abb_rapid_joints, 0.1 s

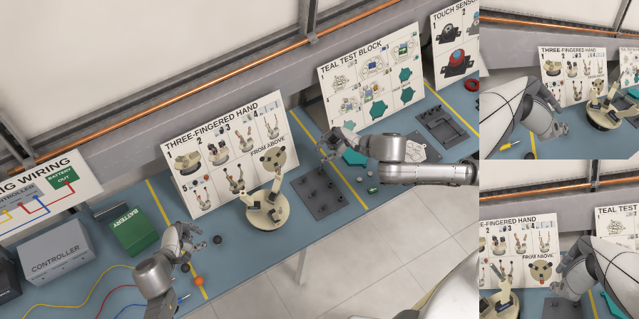R joints 19 43 -42 118 8 -57 101, 625 -155 196, 27 60 -75, 92 -38 3, 10, tips 16 32 134, 16 70 135, 7 47 78, -11 43 71. L joints 63 76 -104 94 16 19 111, 621 298 197, -16 -62 -77, -97 25 0, 10, tips 15 -32 134, 16 -70 136, 7 -46 80, -11 -43 71. Torso joints 874. Camera 131 446 1407, 44 -27 -85, -59 -81 -5
T_ROB_R: MoveAbsJ [19.5,42.5,-42.3,118.2,8.1,-56.6,100.7], vmax, fine, tool0;
T_ROB_R: g_MoveTo 10.2;
T_ROB_R: Set_thumb [15.5,32.2,134.2];
T_ROB_R: Set_index [16.4,69.6,135.4];
T_ROB_R: Set_middle [6.5,47.4,77.5];
T_ROB_R: Set_ring [-10.6,43.5,71.0];
T_ROB_L: MoveAbsJ [62.5,75.5,-103.7,93.7,15.8,18.8,110.7], vmax, fine, tool0;
T_ROB_L: g_MoveTo 9.8;
T_ROB_L: Set_thumb [15.5,-32.0,134.3];
T_ROB_L: Set_index [16.5,-69.6,135.7];
T_ROB_L: Set_middle [6.8,-46.4,80.0];
T_ROB_L: Set_ring [-10.7,-43.3,70.8];
Set_torso [874.0];

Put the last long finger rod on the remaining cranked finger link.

T_ROB_R: MoveAbsJ [12.9,41.7,-39.9,115.6,1.4,-54.9,104.9], vmax, fine, tool0;
T_ROB_R: g_MoveTo 9.9;
T_ROB_R: Set_thumb [15.8,32.0,134.3];
T_ROB_R: Set_index [15.9,69.6,135.4];
T_ROB_R: Set_middle [6.9,47.5,78.8];
T_ROB_R: Set_ring [-10.6,43.5,70.5];
T_ROB_L: MoveAbsJ [62.5,75.4,-103.7,93.6,15.8,18.8,110.7], vmax, fine, tool0;
T_ROB_L: g_MoveTo 10.1;
T_ROB_L: Set_thumb [15.6,-31.9,134.3];
T_ROB_L: Set_index [16.3,-69.3,135.7];
T_ROB_L: Set_middle [6.7,-46.5,80.3];
T_ROB_L: Set_ring [-10.7,-43.3,70.9];
